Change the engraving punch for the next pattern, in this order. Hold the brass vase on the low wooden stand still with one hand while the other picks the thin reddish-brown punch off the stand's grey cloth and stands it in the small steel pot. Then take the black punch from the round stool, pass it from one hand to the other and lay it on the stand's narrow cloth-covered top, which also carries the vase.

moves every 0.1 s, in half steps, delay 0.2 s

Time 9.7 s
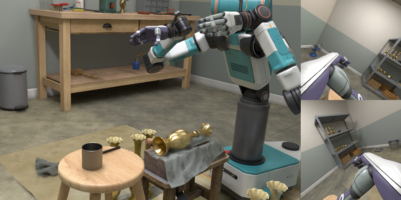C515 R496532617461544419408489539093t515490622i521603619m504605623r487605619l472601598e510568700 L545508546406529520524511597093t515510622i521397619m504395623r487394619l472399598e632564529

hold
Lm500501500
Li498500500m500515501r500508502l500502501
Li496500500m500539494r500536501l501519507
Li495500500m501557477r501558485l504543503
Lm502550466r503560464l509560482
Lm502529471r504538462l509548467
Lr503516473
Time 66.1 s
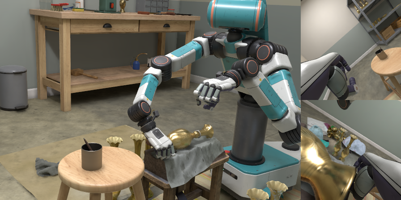C515 R523644564514598514572500431000t518535604i519559603m507534579r492530570l483530562e518566643 L546574515463588472571547553007t517471604i518434605m507464587r492469578l482468570e641600546

Ri500501500m499501503
Rr500500501l500501502
hold
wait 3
R500490500
R497472497e492492507
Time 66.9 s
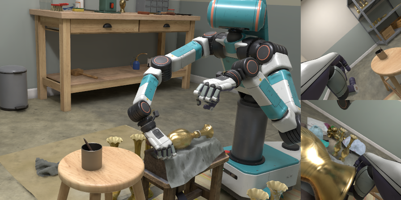C515 R523644564514598514572500431004t518531604i518565605m506536587r491531578l481532570e518566643 L546574515463588472571547553007t517471604i518434605m507464587r492469578l482468570e641600546

R495456498498502501500e483486517
R492448501496506500500
R489434504491514499500
R487418511485524499500
R485410516482528498500
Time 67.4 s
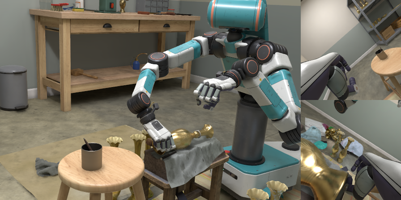C515 R521632564514599509568497427004t518531604i518565605m506536587r491531578l481532570e512560649 L546574515463588472571547553007t517471604i518434605m507464587r492469578l482468570e641600546

R485410516481528496500
R489424511483524496500
R493444509489518498500
R496468506493510498500
hold
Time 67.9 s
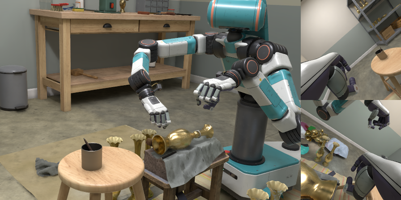C515 R518610567516598491549484414004t518531604i518565605m506536587r491531578l481532570e501548669 L546574515463588472571547553007t517471604i518434605m507464587r492469578l482468570e641600546

R500498500
hold
hold
hold
hold
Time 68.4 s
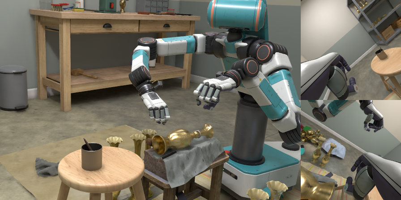C515 R517609567516598489548483414004t518531604i518565605m506536587r491531578l481532570e500547670 L546574515463588472571547553007t517471604i518434605m507464587r492469578l482468570e641600546

hold
hold
hold
hold
hold
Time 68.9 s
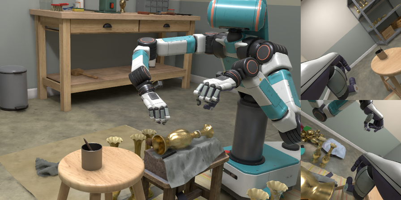C515 R517609567516598489548483414004t518531604i518565605m506536587r491531578l481532570e501547670 L546574515463588472571547553007t517471604i518434605m507464587r492469578l482468570e641600546

done
